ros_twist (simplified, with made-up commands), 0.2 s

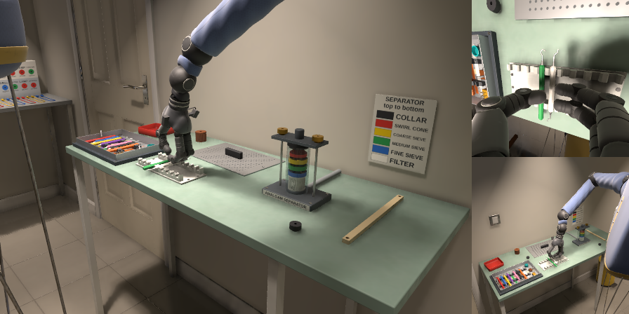R 584 -301 899, 19 25 -95, -57 -76 -31, 12, tips 0 -18 159, 15 17 160, -15 17 160. Base. Camera -481 -652 1267, 94 12 -32, 13 -99 0

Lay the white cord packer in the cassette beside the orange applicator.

twist: {linear: {x: -0.007, y: 0.020, z: -0.056}, angular: {x: 0.00, y: 0.00, z: 0.00}}
gripper: {position: 0.012}
thumb: {thumb_x: 0.000, thumb_y: 0.000, thumb_z: 0.000}
index: {index_x: 0.000, index_y: 0.000, index_z: 0.000}
middle: {middle_x: 0.000, middle_y: 0.000, middle_z: 0.000}
cmd_vel: {linear: {x: 0.000, y: 0.000}, angular: {z: 0.00}}
